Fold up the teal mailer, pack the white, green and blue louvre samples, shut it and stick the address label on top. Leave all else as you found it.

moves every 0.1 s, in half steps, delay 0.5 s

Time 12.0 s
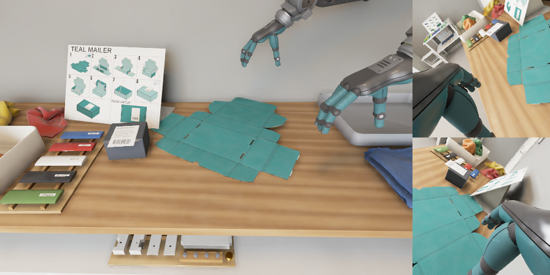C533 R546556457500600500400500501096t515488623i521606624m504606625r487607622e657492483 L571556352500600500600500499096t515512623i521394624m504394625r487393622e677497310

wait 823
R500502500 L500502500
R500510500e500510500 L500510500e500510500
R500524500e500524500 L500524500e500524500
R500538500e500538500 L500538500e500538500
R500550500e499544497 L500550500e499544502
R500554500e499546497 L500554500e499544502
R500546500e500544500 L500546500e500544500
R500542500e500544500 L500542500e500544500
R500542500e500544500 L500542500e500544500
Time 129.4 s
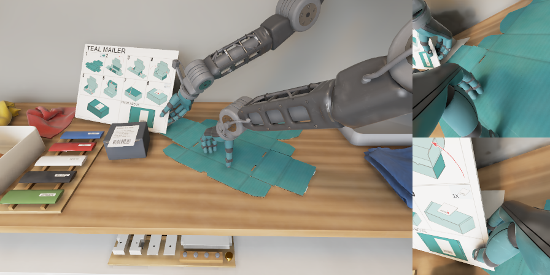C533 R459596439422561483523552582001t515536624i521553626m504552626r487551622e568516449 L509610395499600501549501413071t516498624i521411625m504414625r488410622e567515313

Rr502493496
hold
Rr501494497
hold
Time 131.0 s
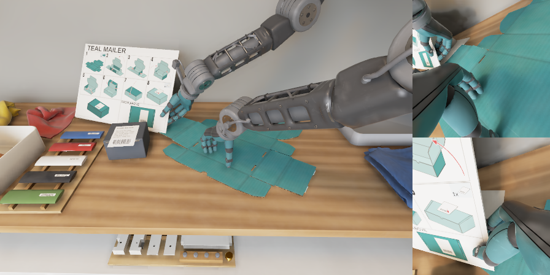C533 R459596439422561483523552582000t516538624i523550624m505550625r487549622e568516449 L509610395499600501549501413071t516498624i521411625m504414625r488410622e567515313

R493500531
R492500532t506534482m499493496r500497498
R489500536502500501500t506535483i499485492m500492496r500498499 Lt499497500
R488500535 Lt500497500i500502500
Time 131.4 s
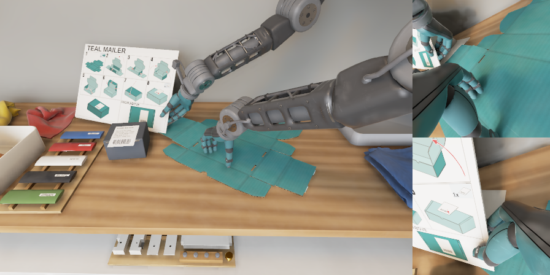C533 R459596439423560482521553582000t515537624i522549624m505549624r488548621e568516450 L509610395499600501549501413071t516497624i521410625m504413625r488410622e567515313

R489500536503500499500
R488500538503500499500
R487500539 Lt500499501
R486500541504500500500
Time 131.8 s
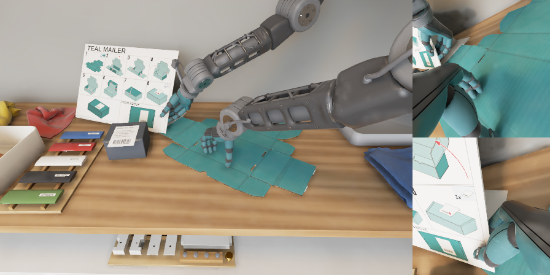C533 R458597441423561480520553582000t513536624i520548624m504548624r488547620e568516451 L509610395499600501549501413070t515496624i521409625m504411625r488410622e567515313

R485500543504500500500 Li500502501
R500500507500500500500 L500500507500500500500
hold
hold
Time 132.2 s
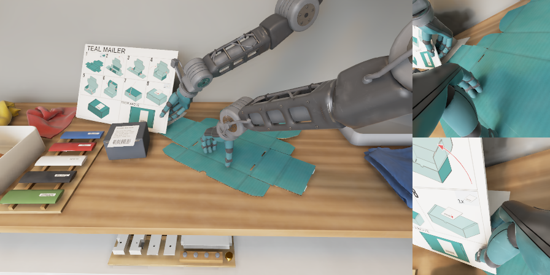C533 R457597442424561478519553582000t509533624i521546623m506546623r488546620e568516452 L509610395499600501549502413071t515495624i521408625m504410625r488410622e567515313

Rt510536483i498486492m498492495r500498499
hold
hold
L500508500t500499500i500502500
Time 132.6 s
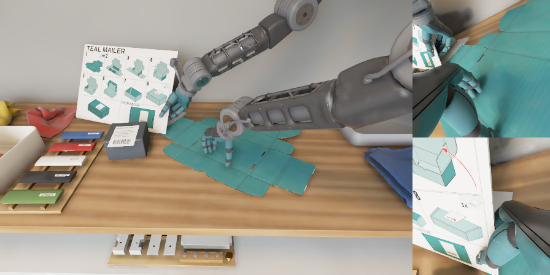C533 R457597443424561477518554582000t508534624i521547623m506547623r488546620e568516452 L509609395499600501549501413069t515494625i521408626m504410625r488410622e567515313

L500512500t500493500i500506500m500503500
L501516498t500484499i500510500m500504499
L502522497t501480499i499511500m500505500
Rt510535484i499485492r501497499 L505526496t500482499i499509500m500503500
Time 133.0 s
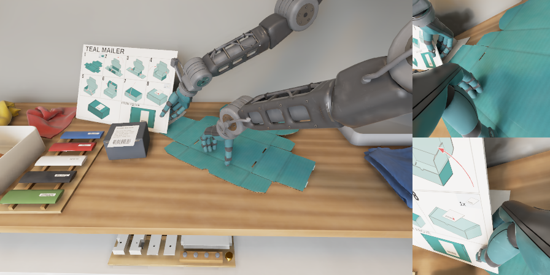C533 R457597444424561478519554582000t508535624i520547623m507547623r488547620e568516452 L509609396499600502549502413069t515494625i521408626m504411626r488410622e567515313

L506530494t500489500i499506500m500499500
R497500498 Lt500492500i499504500
R496500495 L507530493t500494500i499502500m500497500
R493500493 Lt500495500i499501500m500497500
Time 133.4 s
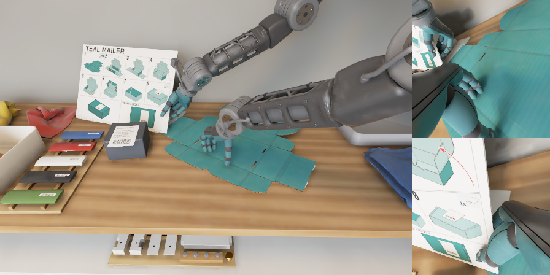C533 R457597444424561478518554582000t508535624i520547623m507547623r488547620e568516452 L508610396499600502549502413066t516494625i522411626m504415625r488410622e567515314

R491498492 Lt500496500i499500500
R489498491t509534484i499484491m498491495 Lt500497500i499499500
R489498491
R489498491 Lt499498501i500498501
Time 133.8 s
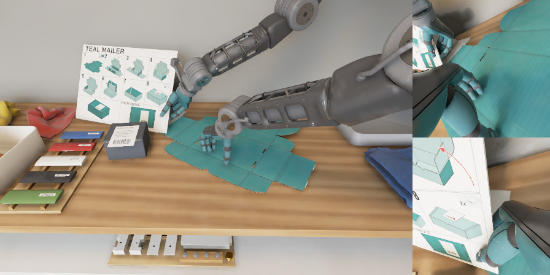C533 R457597444424561478518553582000t508535624i520547623m507547623r488547620e567516452 L508610397499600502549502413066t516495624i522413625m504414625r488410622e566514314

R489498491
R489498491
R489498491 Lt499498500m500499500
R489498491
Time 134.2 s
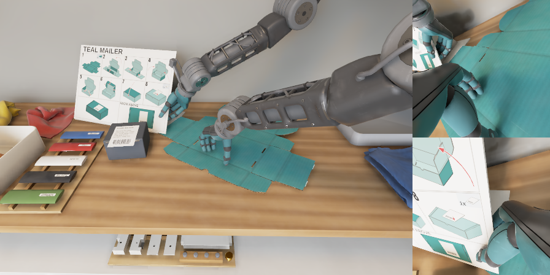C533 R456597443424561478518553583000t507535624i520547623m508547623r488547620e566515451 L507610397499600502549502413068t516496624i521413625m503413625r488410622e566515314

R491498492
Re486492500
hold
hold
